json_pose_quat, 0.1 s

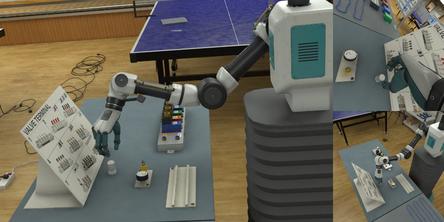R 614 -53 89, 1 0 -100, 50 87 1, 38, tips 14 20 124, 24 73 125, 7 73 125, -10 40 66, -21 39 60. Base. Camera 275 1419 795, 9 -93 -36, -99 -6 -9
{"arm": {"position": [0.614, -0.053, 0.089], "rotation": [0.004, 0.259, 0.966, 0.002], "gripper": 0.038, "thumb": [0.014, 0.020, 0.124], "index": [0.024, 0.073, 0.125], "middle": [0.007, 0.073, 0.125], "ring": [-0.010, 0.040, 0.066], "little": [-0.021, 0.039, 0.060]}, "base": [0.000, 0.000, 0.000]}

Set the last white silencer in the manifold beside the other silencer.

{"arm": {"position": [0.614, -0.054, 0.080], "rotation": [0.005, 0.259, 0.966, 0.003], "thumb": [0.015, 0.020, 0.124], "index": [0.024, 0.074, 0.125], "little": [-0.021, 0.039, 0.059]}}
